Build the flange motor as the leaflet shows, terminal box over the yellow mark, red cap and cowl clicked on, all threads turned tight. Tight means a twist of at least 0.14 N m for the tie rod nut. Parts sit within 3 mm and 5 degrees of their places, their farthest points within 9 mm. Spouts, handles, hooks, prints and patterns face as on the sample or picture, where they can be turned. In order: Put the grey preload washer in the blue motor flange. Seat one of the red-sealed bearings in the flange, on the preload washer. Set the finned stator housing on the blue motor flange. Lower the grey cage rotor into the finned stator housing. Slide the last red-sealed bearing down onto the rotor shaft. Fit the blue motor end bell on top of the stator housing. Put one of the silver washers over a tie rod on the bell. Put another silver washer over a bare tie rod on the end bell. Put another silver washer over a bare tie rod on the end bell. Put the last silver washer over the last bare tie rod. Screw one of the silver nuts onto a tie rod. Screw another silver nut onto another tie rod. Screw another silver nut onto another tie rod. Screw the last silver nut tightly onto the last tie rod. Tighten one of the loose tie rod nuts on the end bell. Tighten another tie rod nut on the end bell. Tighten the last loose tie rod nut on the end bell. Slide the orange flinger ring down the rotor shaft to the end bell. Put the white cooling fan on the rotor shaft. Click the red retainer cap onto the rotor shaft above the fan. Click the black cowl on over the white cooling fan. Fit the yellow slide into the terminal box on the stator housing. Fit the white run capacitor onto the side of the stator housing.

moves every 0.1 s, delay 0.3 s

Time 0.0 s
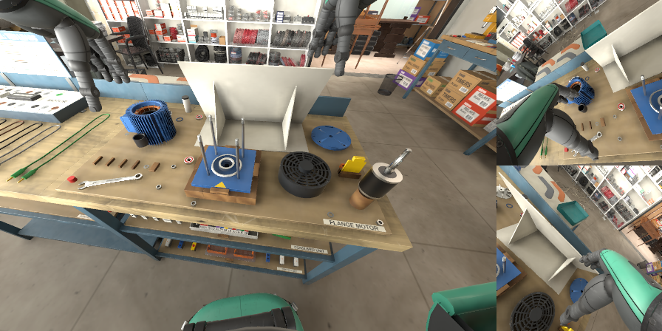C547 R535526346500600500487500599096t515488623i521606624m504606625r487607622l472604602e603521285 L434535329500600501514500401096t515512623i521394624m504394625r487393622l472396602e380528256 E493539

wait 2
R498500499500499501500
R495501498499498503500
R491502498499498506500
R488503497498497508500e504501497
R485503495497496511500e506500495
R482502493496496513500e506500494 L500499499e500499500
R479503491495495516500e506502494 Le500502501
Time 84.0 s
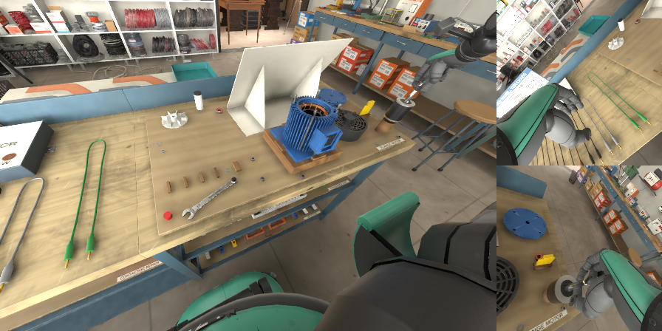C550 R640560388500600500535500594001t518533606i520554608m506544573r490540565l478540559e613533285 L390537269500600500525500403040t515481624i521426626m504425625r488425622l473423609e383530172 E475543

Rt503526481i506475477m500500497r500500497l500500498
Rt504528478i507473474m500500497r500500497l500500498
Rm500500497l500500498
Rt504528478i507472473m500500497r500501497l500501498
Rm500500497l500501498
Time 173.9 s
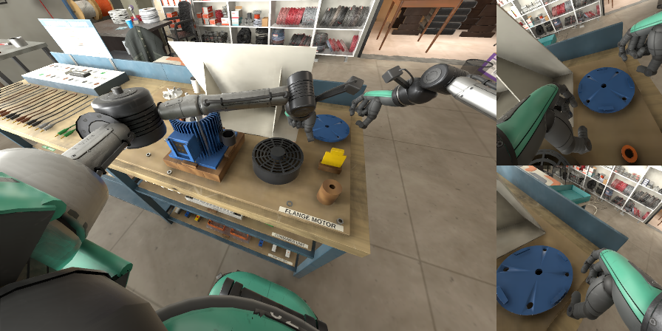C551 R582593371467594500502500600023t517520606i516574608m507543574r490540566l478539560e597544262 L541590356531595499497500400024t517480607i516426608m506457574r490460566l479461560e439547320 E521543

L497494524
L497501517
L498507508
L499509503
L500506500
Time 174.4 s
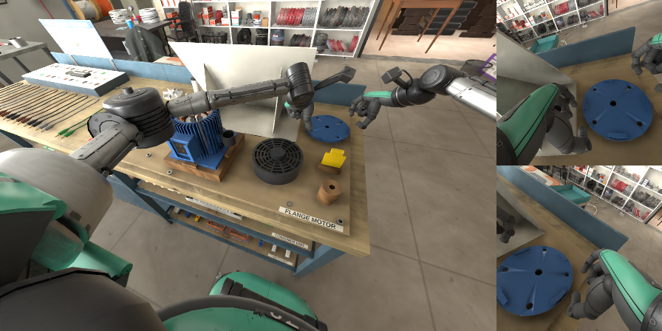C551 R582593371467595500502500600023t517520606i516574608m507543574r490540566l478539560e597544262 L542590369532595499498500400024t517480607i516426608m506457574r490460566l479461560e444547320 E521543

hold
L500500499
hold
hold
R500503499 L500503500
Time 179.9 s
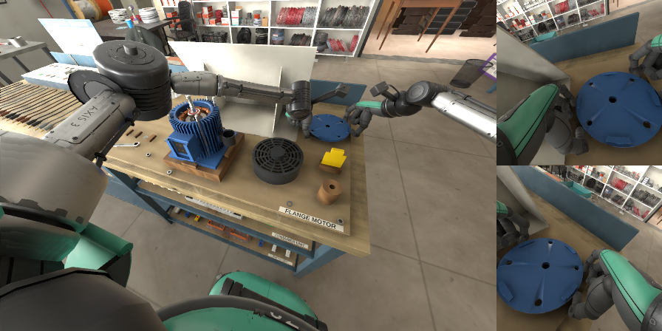C551 R578600370468595501503500600024t514520606i516575608m507543574r490540566l478539560e597547261 L545600371532595500499500400024t512480606i516426608m506457574r490460566l479461560e450531320 E521543

Rt503501500i501497499 Lt510500501i500501500
Rt502505499i501494498m500500498r500500498l501500498 L505495498t510500500
Rt502508498i501491497m500500497r500500497 Lt511500500
Rt503508498i502490497m500500497r500500497l501500497 Lt511499500
R492498499t503507499m500500497r500500497
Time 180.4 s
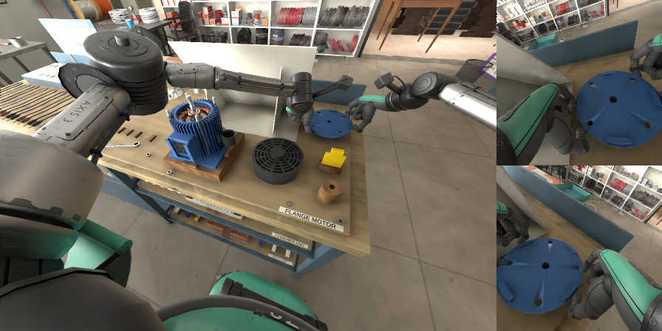C551 R579596370467595501503500600024t514520606i516575607m507543574r490540566l478539560e598546261 L545596371532595500499500400024t513481607i516426607m506457574r490460566l479461560e450528320 E521543

R489496497t503505500i501492499m500500497r500500497l501500497 L502493496t511499499
R485492493t504502500i501495499m500500497r500500497 L499489493t511498499
R479486487t503500501i500496500m500500497r500500497l500500498 L493482488
R473480482500498500500t503498501i500497500m500500497r500501497l500501498 L488476481499499500500
R468475477t503498501i500497500m500501498r500501498e515485485 L482471476
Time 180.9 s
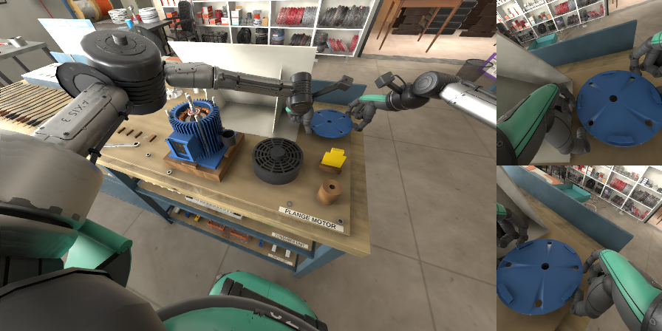C551 R578595369467595501503500600018t513525605i517573607m507543569r490540561l479539555e598545260 L544595370532595500498500400024t514481607i516426607m506457574r490460566l479461560e449528320 E521543

R465471474i500498499m500501500r500501500l500501500 L479468474t510498499
R463470473500497501500t503498501m500500502r500501502l500500501 L477467473
R463471472m500500503l500500502 L477468473500499500500t510497499e472482492
R464470472t503498501m500500503r500500503l500499502 L478468473e474482491
R464470472i500497500m500500503l500500502e504491496 L478468472e475485489
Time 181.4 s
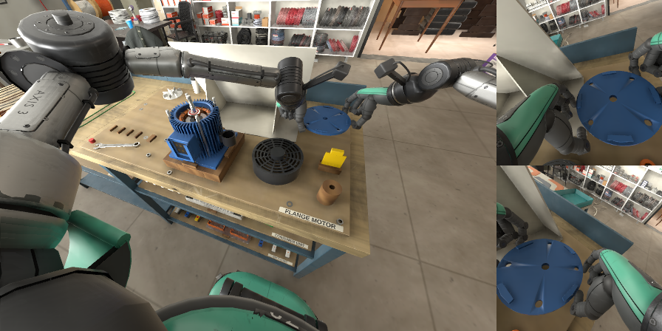C551 R568584359468595501503500600020t513524605i516575608m507544566r490541559l479540553e606540253 L533584360532595499499500400024t514481606i516426607m506457574r490460566l479461560e437522319 E521543

R464470472t504498501r500499502l500500502e504485494 L478466472499499500500
R463471471499497501500t504498501m500500502e503484495 L477468472i500500501
R464468472r500500501e501483497 L477467473
R463471471i501497499r500500501l501499501e501486497 L477469473500499501500t509497500
R462471473 L476469475i500501500
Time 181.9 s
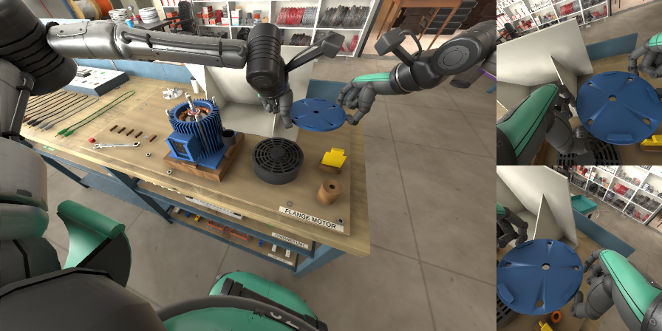C551 R553569346467594500502500600022t512522605i516576608m507544570r490541562l478540556e610534247 L519568346532595499500499400024t514480606i516426607m506457574r490460566l479461560e420514314 E521543

R460471475500497500500t504500501i501496499 L474469477
R456473480t504501501i501495499m500500499r500500499l500501499 L469472481
R451477485t504502500i501494498m500500497r500500497l500501498 L465476487499499500500
R447482493500497501500t504503500l500500498 L461481495499499501500
R446487500m500500497r500500497l500500498e474484529 L460486502i500502499
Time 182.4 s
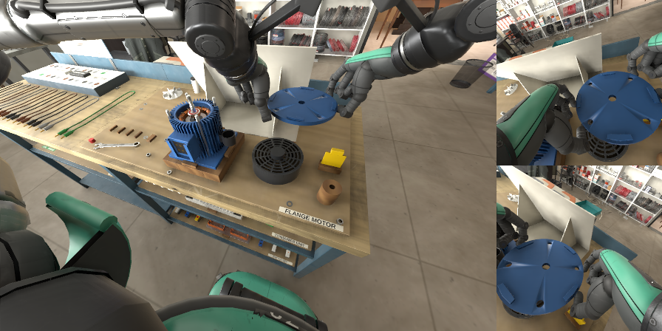C551 R538554334466594499501501600023t512522605i516576608m507544571r490541563l479539558e611526245 L504553333531595500501500400024t514480606i516425608m506457574r490460566l479461560e405512305 E521543

R446493506i501494499m500500497r499500497l500501498 L460491508
R446496510i501493499m500500497l501501498 L460495513
R446498513500497500500m500500497r500501498l501501498 L460497515500499500500
R446498514m500501498l500501498 L460498516
R446499514i501494499r500501499e459493527 L460499517500499501500
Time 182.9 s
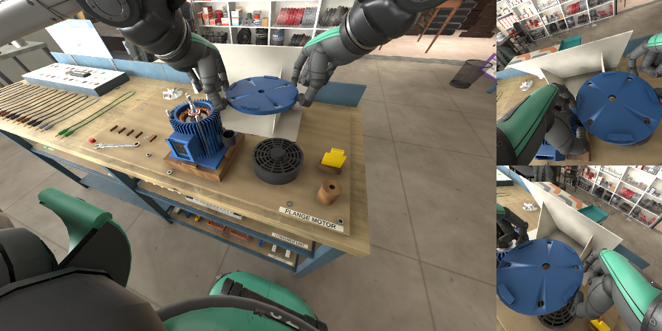C551 R516548334466594498500502600022t512523605i516576608m507544566r490541559l478540554e601519257 L482546333531595499502499400024t514480606i516426607m506457574r490460566l479461560e387521291 E521543

R446499514t505501500i501495499r499501499e457492524 L461499517t509496500
R446498514501498501500m500500501r500501501l500500501e455494522 L461499516
R447499513t505500501i501496499m500499502r500500502l501499502e454498520 L462499516
R451499512501497501500m500499503e458499515 L466499515500500501500t508496500
R458499509r500499502l501499502e461493510 L472500512e498509492
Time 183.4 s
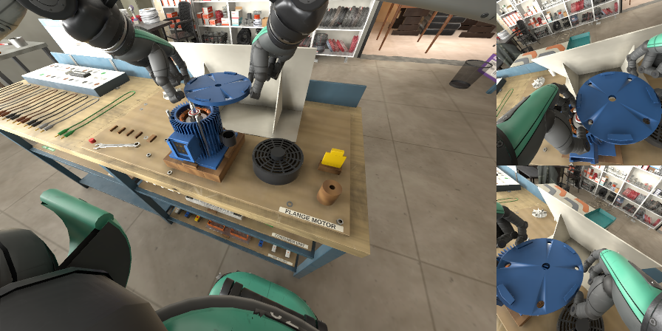C551 R493548343466594497499502600023t512522605i516575608m507545564r490542557l478542552e582517271 L458546342530595500504498400024t514480606i516426607m506457574r490460566l479461560e378533277 E521543

R469502504m500500502e471491506 L484502507
R479504500e482494503 L494504503
Re491496501 L501503501500500501500
R490500496
Ri501495499 L506499499500500500500t508496499
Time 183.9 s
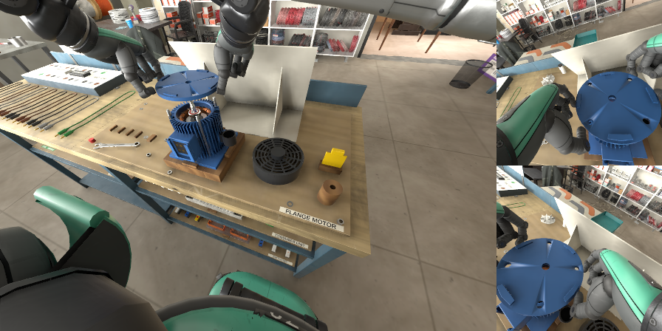C551 R476549350465594497497502600023t512522606i516575608m507544568r490541560l479540555e565515277 L442547348530595499504498400024t514480606i516426607m506457574r490460566l479461560e375539269 E521543

Rm500500499l500500499
R491499495r500501499 L506500499i501502500
R490502494500499499500 L505504498501501499500t508496499
R490505493501499498500 L504508497
R489507492501499498500 L504510497501501498500
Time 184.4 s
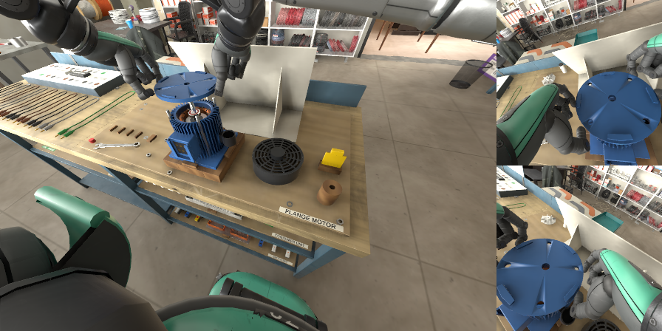C551 R475550350465594497498502600023t512522606i516575608m507544567r490541560l479540554e563514277 L441547348530595499504498400024t514480606i516426607m506457574r490460566l479461560e375540268 E521543

R489508493501499498500 L504511497501501498500i500502501
R490510494 L505511498t507496500
R491510495 L506511498500501500500
R492509495t504501500i500496499m500500501r500499501 L507510499
R492507495l500500501 L507508499
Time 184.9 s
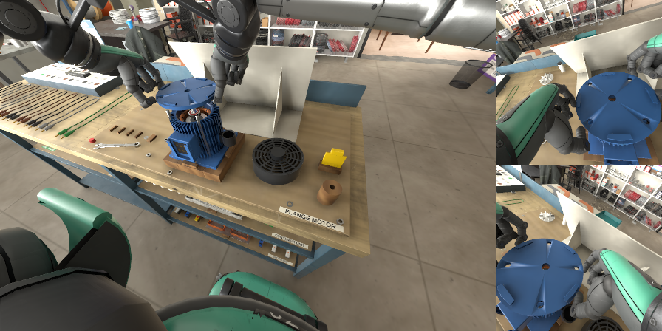C551 R474554349468595499499501600023t512522606i516575608m507544567r490542559l479540554e563514277 L440552347533594501503499400023t514480606i516426608m506457574r490460566l479461560e374543264 E521543

R491504496 L506504499i501503499
R491501496
Ri501495499m500500499r499501499
Rl500500499 Lt508495499
L507499499
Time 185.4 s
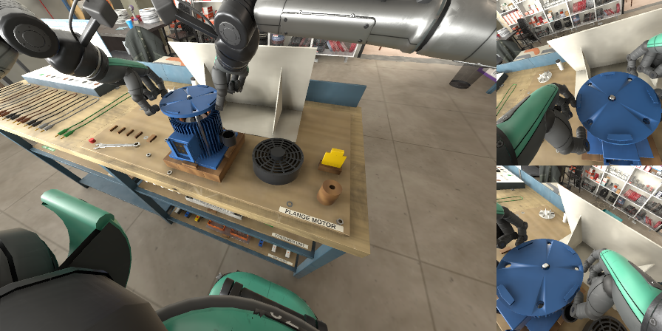C551 R474558349468595499499501600023t512522605i516575608m507544568r490541560l478540555e563516278 L440557347533595500503499400023t514480606i516426608m506457574r490460566l479461560e374544262 E521543

R492502495501498500500 L507502499
R492505494 L507505498501501500500
R492507494501498500500 L507507498
R492506495 L506506498
R491504496 L506504499
R491501496
hold
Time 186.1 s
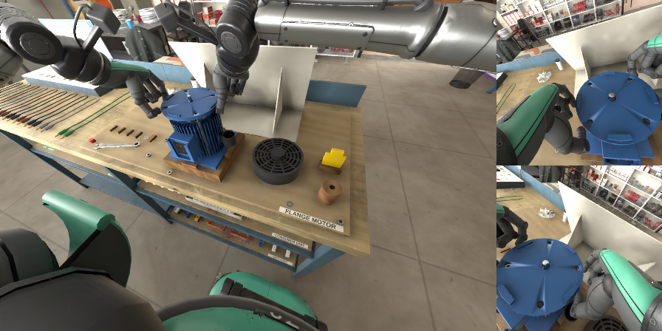C551 R474560348468595500499500600023t512522605i516575608m507544567r490542559l478540554e564517278 L440559347533594501503500400023t514480606i516426608m506457574r490460566l479461560e374545261 E521543

hold
R492501495i501496499e495496500 L507501499e500502503
R492503495 L507504499
R491505496 L506505499
R491505496 L506504499
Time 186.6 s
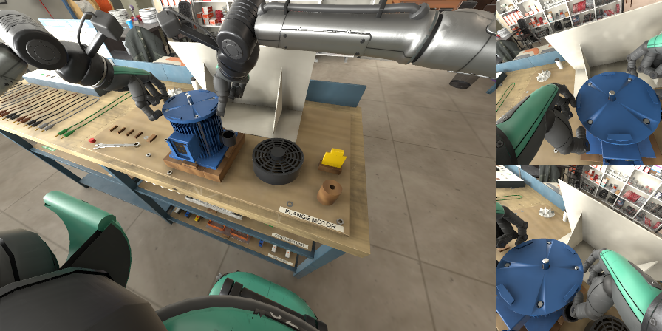C551 R474561348468595500499500600023t512522605i516575608m507544567r490542559l478540554e564517278 L440560347533594501503500400023t514480606i516426608m506457574r490460566l479461560e373545260 E521543

Ri501495499 L506502499
Rt505502500m500500499r500500499
Rl501501499
Ri501495499m500500499
Rt504502501
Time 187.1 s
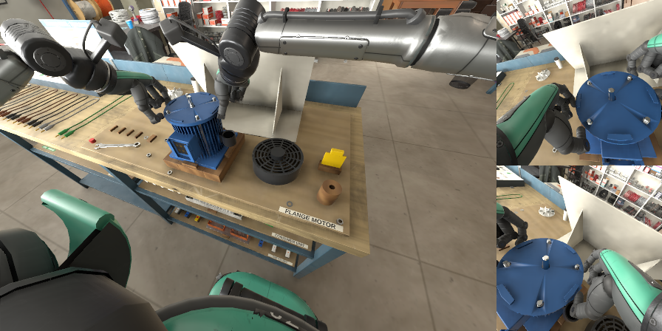C551 R474563349468595500499500600023t512522605i516575607m507544567r490542559l478540554e564517278 L440562347533594501503500400023t514480606i516426607m506457574r490460566l479461560e373546260 E521543

R494501496 L505500499
R497501496 L503500499
R500501496 L499501500
R503500497 L496500500
R506500498t502500501i500497500 L494499500
R508500499t501499500m500500501r500500501l500499501 L493499500i500499500
R508500499t500496500i499503501m500499508r500498507l501498506 L493500500t500499500i499498500
